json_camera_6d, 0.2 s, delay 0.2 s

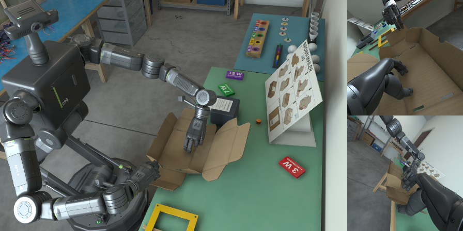R -88 233 1128, 32 33 89, 43 -89 17, 49, tips 15 13 125, 24 77 125, 6 77 125, -10 40 66, -22 39 60. L 73 125 1295, -7 68 73, 34 -67 66, 45, tips 15 -17 124, 24 -77 125, 6 -77 125, -10 -40 66, -21 -39 60. Base. Camera 1825, -9 -70 -70
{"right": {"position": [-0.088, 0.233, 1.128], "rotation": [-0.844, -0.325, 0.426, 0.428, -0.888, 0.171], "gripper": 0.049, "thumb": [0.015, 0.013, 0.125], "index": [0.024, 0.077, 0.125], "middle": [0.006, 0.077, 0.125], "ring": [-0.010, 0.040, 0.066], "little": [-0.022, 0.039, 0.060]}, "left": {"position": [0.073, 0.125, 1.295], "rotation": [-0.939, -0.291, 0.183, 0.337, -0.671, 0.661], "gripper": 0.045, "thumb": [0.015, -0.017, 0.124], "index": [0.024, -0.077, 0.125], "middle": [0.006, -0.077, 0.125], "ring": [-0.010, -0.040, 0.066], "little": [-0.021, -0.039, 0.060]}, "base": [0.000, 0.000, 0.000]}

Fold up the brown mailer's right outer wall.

{"right": {"position": [-0.070, 0.163, 1.129], "rotation": [-0.844, -0.330, 0.423, 0.459, -0.852, 0.253], "gripper": 0.041, "thumb": [0.015, 0.021, 0.124], "index": [0.024, 0.077, 0.126], "middle": [0.006, 0.077, 0.125], "ring": [-0.010, 0.040, 0.065], "little": [-0.021, 0.039, 0.060]}, "left": {"position": [0.074, 0.131, 1.308], "rotation": [-0.941, -0.293, 0.170, 0.331, -0.689, 0.645], "gripper": 0.051, "thumb": [0.016, -0.016, 0.125], "index": [0.024, -0.077, 0.125], "middle": [0.005, -0.086, 0.128], "ring": [-0.010, -0.040, 0.066], "little": [-0.021, -0.040, 0.059]}, "base": [0.000, 0.000, 0.000]}
